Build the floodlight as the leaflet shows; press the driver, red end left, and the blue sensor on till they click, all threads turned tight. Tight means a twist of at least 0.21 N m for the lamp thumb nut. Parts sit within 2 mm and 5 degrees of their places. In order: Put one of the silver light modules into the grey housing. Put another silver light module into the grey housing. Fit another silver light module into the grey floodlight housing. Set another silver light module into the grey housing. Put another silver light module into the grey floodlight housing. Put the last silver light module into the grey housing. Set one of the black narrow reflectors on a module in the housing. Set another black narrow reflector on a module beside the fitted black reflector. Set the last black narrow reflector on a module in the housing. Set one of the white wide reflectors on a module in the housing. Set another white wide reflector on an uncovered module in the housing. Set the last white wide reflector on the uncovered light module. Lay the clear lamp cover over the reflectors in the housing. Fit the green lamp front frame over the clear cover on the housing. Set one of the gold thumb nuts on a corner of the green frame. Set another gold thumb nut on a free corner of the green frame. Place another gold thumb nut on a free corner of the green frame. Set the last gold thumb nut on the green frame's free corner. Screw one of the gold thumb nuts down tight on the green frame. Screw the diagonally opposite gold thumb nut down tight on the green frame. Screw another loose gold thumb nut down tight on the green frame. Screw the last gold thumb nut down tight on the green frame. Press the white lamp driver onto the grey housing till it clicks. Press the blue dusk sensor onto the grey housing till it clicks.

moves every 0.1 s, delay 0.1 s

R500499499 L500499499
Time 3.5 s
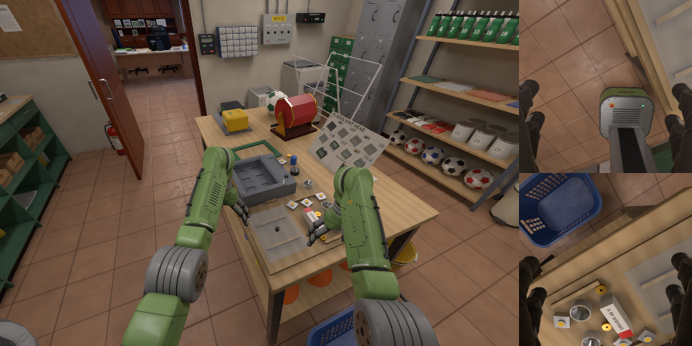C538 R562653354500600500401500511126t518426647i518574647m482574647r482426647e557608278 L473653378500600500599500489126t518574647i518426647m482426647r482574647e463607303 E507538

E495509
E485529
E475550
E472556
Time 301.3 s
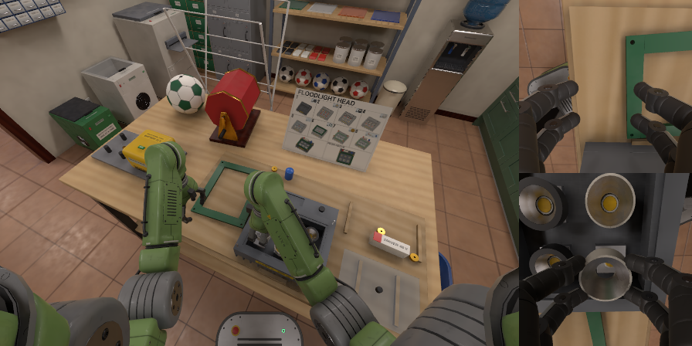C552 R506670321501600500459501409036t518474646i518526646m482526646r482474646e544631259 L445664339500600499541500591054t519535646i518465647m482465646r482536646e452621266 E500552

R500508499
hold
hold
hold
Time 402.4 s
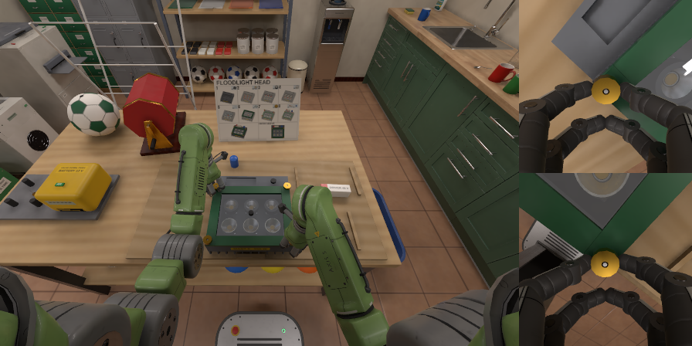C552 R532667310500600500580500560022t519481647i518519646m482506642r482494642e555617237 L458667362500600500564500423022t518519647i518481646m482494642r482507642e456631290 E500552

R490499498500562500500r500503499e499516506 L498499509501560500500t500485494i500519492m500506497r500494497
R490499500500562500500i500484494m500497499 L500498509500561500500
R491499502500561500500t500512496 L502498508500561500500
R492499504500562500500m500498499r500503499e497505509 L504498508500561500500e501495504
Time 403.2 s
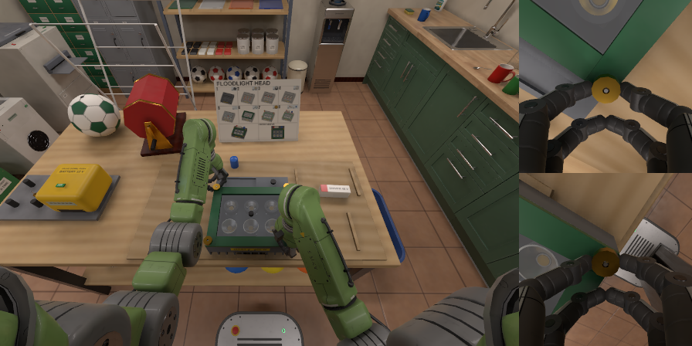C552 R525668311500600500544500410022t518481647i518520647m482506642r482493643e554628243 L460668369500600500413500451022t518519646i518481646m482495642r482507642e456624294 E500552

R500499509500561500500 L510499499500561500500
R502499508500562500500t500511496i500485494 L509499497500561499500
R504499507500562500500i500484494m500498499r500503499 L509498495500561500500
R506499506500561500500 L508499493500561500500
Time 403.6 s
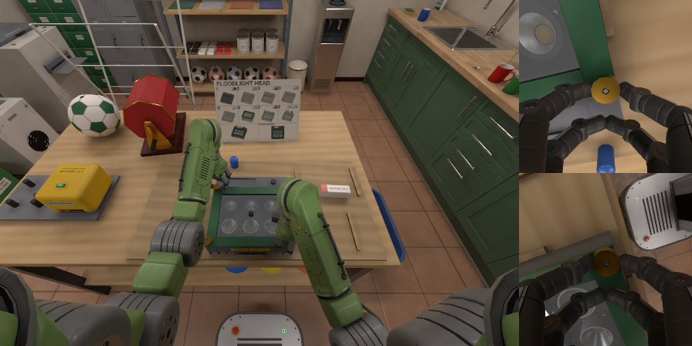C552 R525668315500600500458500409022t518482646i518520647m482507643r482493642e552632248 L463668369500600500407500536022t518519646i518481646m482495642r482507642e458621294 E500552

R507499505500561500500 L506499492500561500500
R508499503500561500500 L504498490500561500500
R509499501500562500500 L502498489500562500500
R509499499500561500500 L500499489500561500500
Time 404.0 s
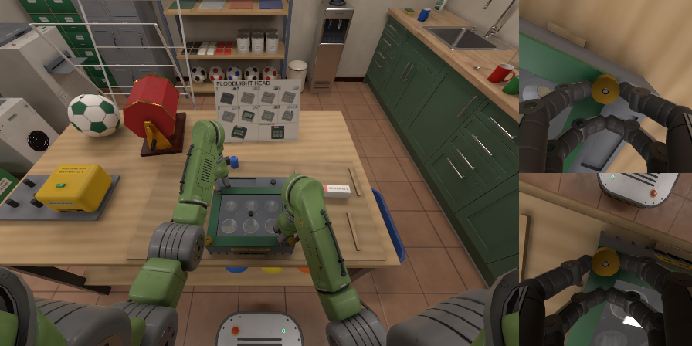C552 R527668317500600500406500465022t518482647i518520647m482507643r482493642e551634249 L466668367500600500458500591022t518518646i518481646m482495642r482507642e459619290 E500552

R509499497500561500500 L498499490500561500500
R508499495500561500500 L496499490500561500500
R507499493500561500500 L494499491500561500500
R505499492499562500500 L492499493500561500500i501521491
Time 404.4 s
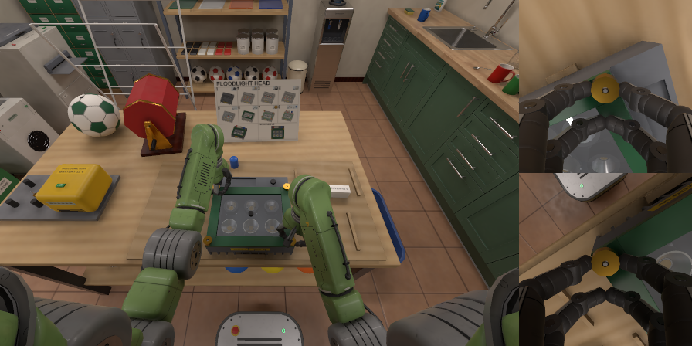C552 R531668317499600500414499550023t518481647i518520647m482507643r482493642e552634248 L466668363500600500544500590022t518518646i518480646m482495642r482507642e458617286 E500552

R503500490499562500500i499486495r500502499 L491499494500561500500r500493497
R501500489500562500500 L490499497500561501500i501521492
R499500489500558500500t501509497i499490497 L490499499500557501500t500489496i501516494m500505498r500495498
R498500493500537500500t500503499i500497499m500499500r500501500 L493499499500537500500t500496498i500506498m500502499r500498499
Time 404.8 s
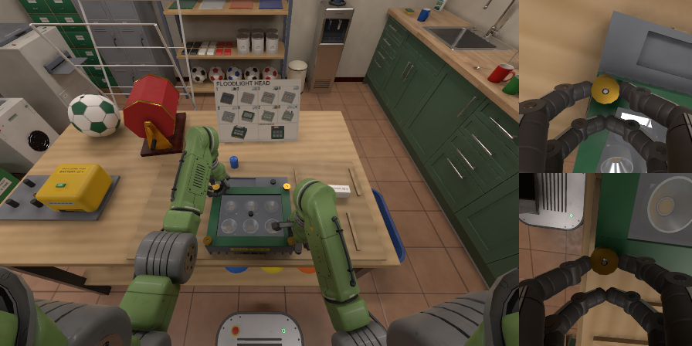C552 R533668313500600500495500600022t517481647i518519646m482507643r482493642e553634244 L462668360500600500599500513022t519518646i518481646m482494642r482506642e457613284 E500552

R499499497500515500500t500499500i500501500m500501500r500499500 L497500498500515500500t499500500i500499500m500499500r500501500
Rt500499500m500502500 Lt499501500i500498500m500499500r500501500
Rt500499500i500502500m500502500r500498500 Lt500501500i500498500m500498500r500502500
Rt500498500i500502500m500503500r500497500 Lt500502500i500498500m500498500r500502500
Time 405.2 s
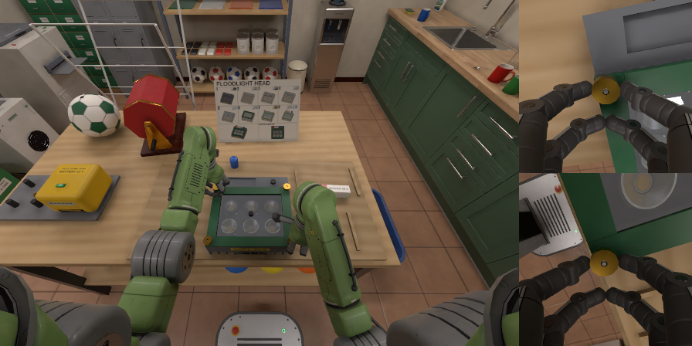C552 R533668312500600500529500596026t517478647i518520647m482508643r482492643e553633243 L461668361500600500598500480025t519520647i518479646m482493642r482508642e456612284 E500552

R500500499t501495499i500505500m500508501r500491501 Lt500505499i500495500m500492501r500508501
Rm500512503r500488503 L500499499t500505500i500497500m500488503r500512503
Rt501499500i500502500m500512503r500488503 Lt500502500m500487503r500512503
Rm500509502r500492502 Lm500490503r500509503
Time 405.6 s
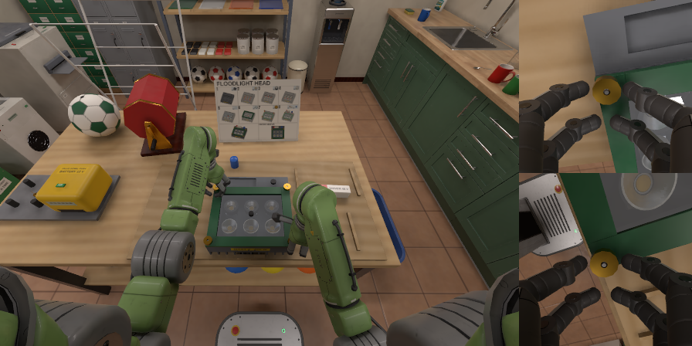C552 R533668312500600500529500596033t518475647i518524647m482513643r482487643e553633243 L461668361500600500598500480032t519524646i518476646m482488642r482513643e457612284 E500552

R500499499500496500500t500501500m500505501r500495501 L501499499500496500500m500494502
R501499503500476500500m500503501r500497501 L504499499500478500500r500503501
R501499507500454500500 L507499499500457500500
R499499508500443500500 L508499500500447499500m500499500
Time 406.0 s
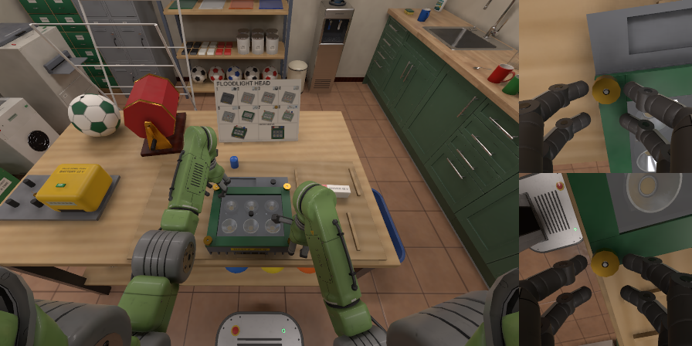C552 R533668312500600500523500597034t518475647i518525647m482523646r482477646e553633243 L461668361500600500599500485034t519525646i518475646m482477646r482523646e457612284 E500552

R498499508500441500500 L508499502500445499500
R496499507501442500500 L508499503500445500500
R494499506501441500500 L507499505500444500500
R492500504501441500500 L505499506500444500500
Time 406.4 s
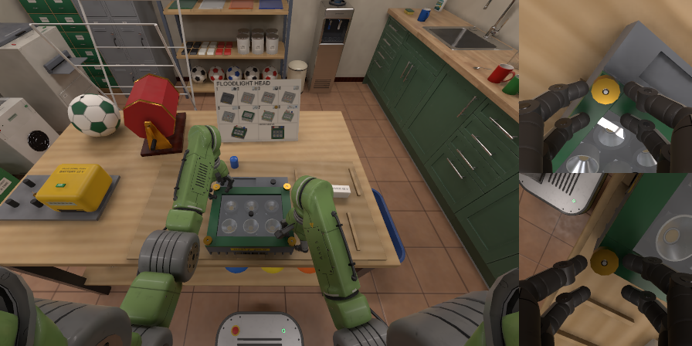C552 R533668316500600500437500578034t518475647i518525647m482524647r482476646e553629246 L465668362500600500576500565034t519525646i518475646m482476646r482524646e458616285 E500552

R491500502500441500500 L503499507500444500500
R491499501500442500500 L502499507500445500500
R491499499500442500500 L500499507500445500500
R491499497501441500500 L498499507500445500500
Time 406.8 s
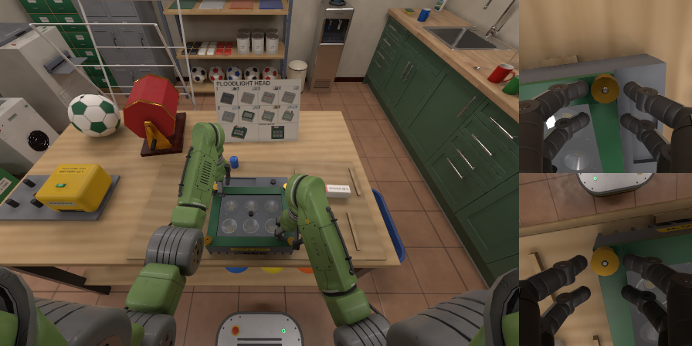C552 R529668318500600500400500503034t518475647i518525647m482524647r482476646e552625247 L467668365500600500505500600034t519525646i518475646m482476646r482524646e459619289 E500552

R491499495501441501500 L497500507500445500500
R493499493500441500500 L495499506500444500500
R494500492500441500500e500508498 L493499505500444500500e498495506
R496499491500441500500e501512498 L493499504500444500500e497495504
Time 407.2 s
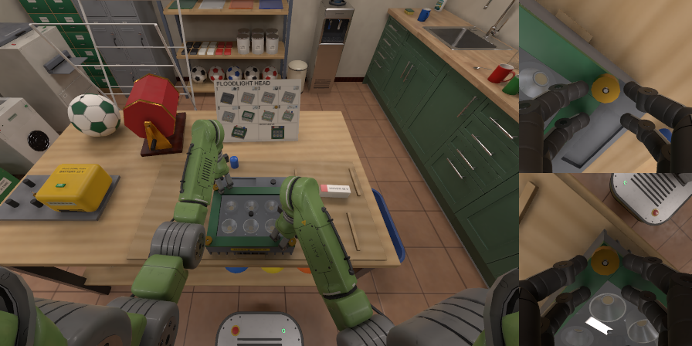C552 R526668316500600500432500427034t518475647i518525647m482524647r482476646e553621245 L465668368500600500432500573034t519525646i518475646m482476646r482524646e458621293 E500552

R497500490500441500500e502506495 L492500502500445500500e497500502
R500500489500441500500 L491499501501444500500e497506502
R501500490500445500500t500503500i500497500m500497500r500503500 L491499499500444500500e497508502
R502500493500465500500t500508500i500492500m500492500r500508500 L492499496500445500500
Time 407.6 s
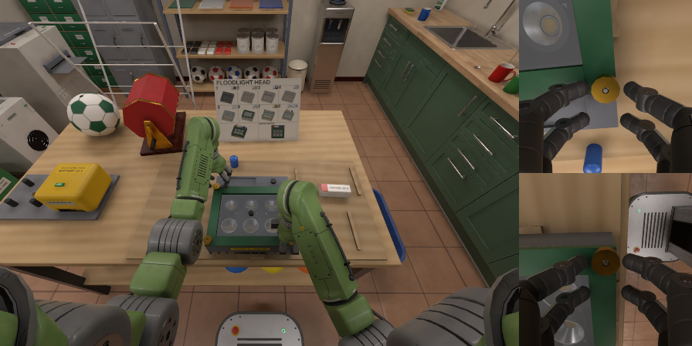C552 R524667312500600500511500401034t518475647i518525647m482524647r482476646e553622243 L462667369500600500400500501034t519525646i518475646m482476646r482524646e457620294 E500552

R501500497500486500500t500512500i500488500m500488500r500512500 L493500495500449500500t500497500i500502500m500502500r500498500
Rt500504500i500497500m500497500r500503500 L496501496500467500500t500492500i500507500m500507500r500492500
Rt500510495i500484493m500486494r500514494 L498500499500487500500t500488500i500511500m500511500r500489500
Rt500521488i500467482m500473484r500527484 Lt500489500i500511500m500511500r500489500
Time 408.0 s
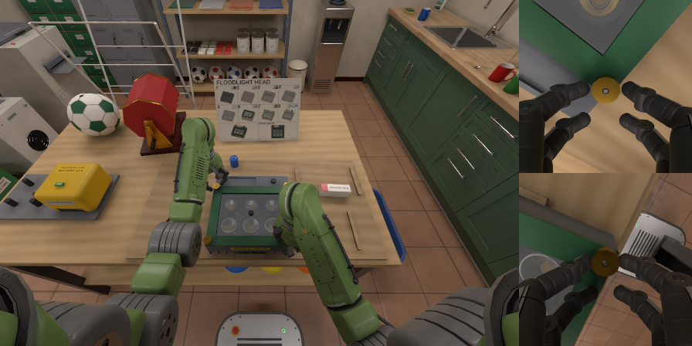C552 R525666311500600500542500409024t518481648i518521648m482516647r482484647e554620242 L459667369500600500421500438028t519522647i518478646m482478646r482522646e456623294 E500552

Rt500529484i500458474m500465477r500535477 L500499499t500494497i500507497m500506497r500494497
Ri500460475m500475483r500525483 Lt499483491i500524488m500519490r500481489
Rt501531484i500458475m500473483r500526484 Lt499472484i500538477m500530480r500470480
Lt500471484i500540476m500528482r500472482
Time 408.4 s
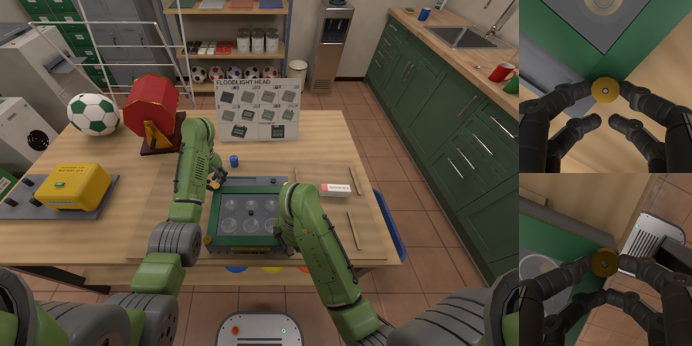C552 R525667311500600500541500409021t518482646i518518646m482505641r482495640e554620242 L459667368500600500423500437022t519519647i518481646m482491643r482508643e456623294 E500552

Lt500468483i500542475m500527483r500473483
Lr500474484
R500499500500502500500
R500499501500509500500 Lr500474483
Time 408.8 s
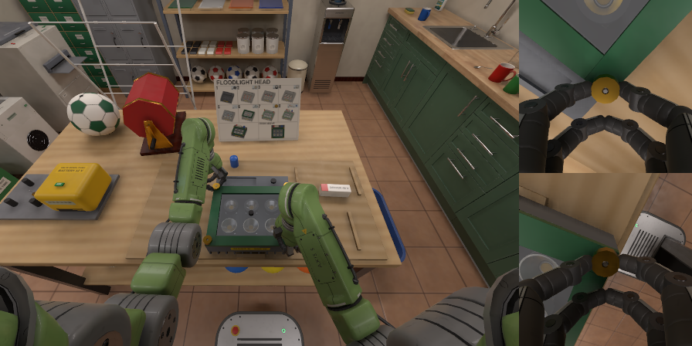C552 R525667311500600500541500409021t519482646i518519646m482505641r482495641e554620242 L459667368500600500423500437020t519518646i518481646m482495641r482504641e456623293 E500552

R499499501501517500500 L501498499500502500500
R499499502501521500500 L502498500500509500500
R499499502500521500500 L503498501500516500500
R500499502500521500500 L503498501500520500500
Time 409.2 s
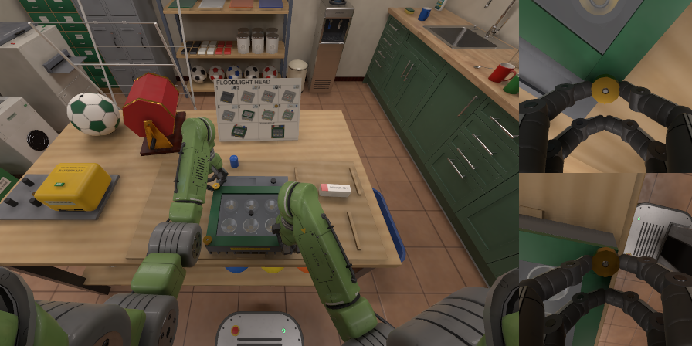C552 R524667312500600500519500402021t518482646i518519646m482505641r482495641e554621242 L459667369500600500418500443021t519518646i518481646m482495641r482504641e456623293 E500552

R500499502500520500500 L504499500500521500500
R502499501500513500500 L505499499500522500500
Rt500528485i500457474r500527483 L506499497500520500500
L505499496499513500500
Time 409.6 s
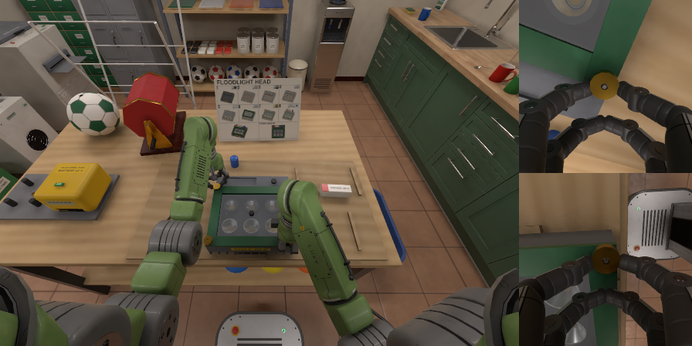C552 R524667313499600499498499400020t518483645i518519646m482505641r482495641e554623243 L460667369500600501406500466020t519516646i518481646m482495641r482504641e457622293 E500552

L503499496499506500500
hold
Lt499471484i500543474
Rt501522490i500466483m500479488r500521488 Lt499477489i500535482m500521488r500479488
Rt500508498i500487496m500492497r500508497 Lt500492497i500513496m500508497r500492497
Rt500499500i500500501m500501500r500499500 Lt500501500i500499500m500499500r500501500
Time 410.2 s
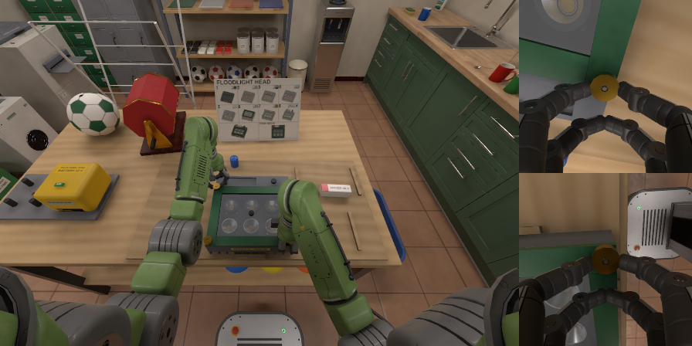C552 R524667313499600499497499400020t517483646i518519646m482505642r482495642e554623244 L461667369500600500403500477020t519517646i518481646m482495642r482505641e457621294 E500552

Ri500501500 Lt500501500i500499500
Rt500499499i500501499m500501499r500499499 Lt500501499i500498499m500499499r500501499
Rt500499499i500502499m500501499r500499499 Lt500501500i500498500m500499500r500501500
Rt500496499i500505499m500507501r500492501 Lt500504500i500495500m500492501r500508501
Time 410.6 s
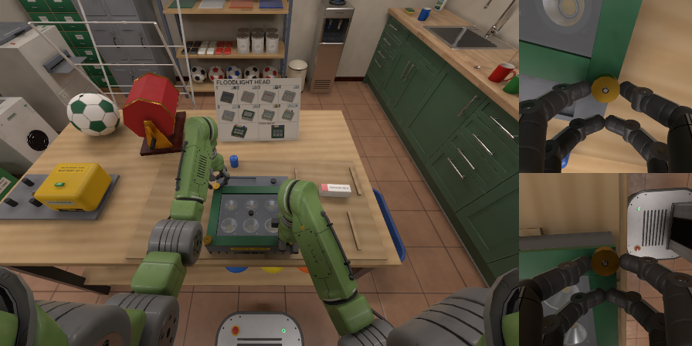C552 R524667313499600500497500400026t517479646i518521647m482507642r482493642e553623244 L461667369500600500403500477026t519520646i518478646m482492642r482507641e457621294 E500552

Rt501494500i500505500m500513503r500487503 Lt500506500m500488503r500513503
Rt501496501i500503500m500513504r500487504 Li500498500m500487504r500514504
Rt501499501m500510503r500490503 Lt500501500m500490503r500510503
Rm500506502r500494502 Lr500506502
